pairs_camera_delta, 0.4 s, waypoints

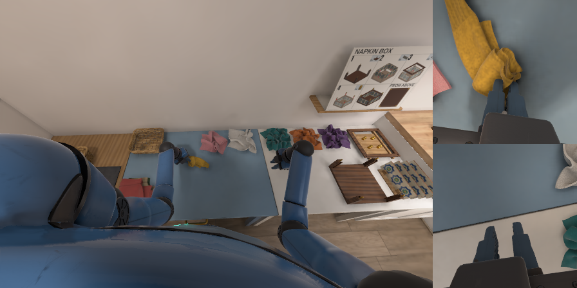R 307 110 827, -19 40 90, -6 -92 40, 22. L -182 104 990, 31 36 88, -80 60 4, 7. Base. Camera 1690, 0 -56 -83

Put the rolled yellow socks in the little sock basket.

R: position x=+0 y=+0 z=+0 | L: position x=+29 y=-17 z=-22 rotation rx=-7.2 ry=-14.7 rz=+19.7 grip=-2
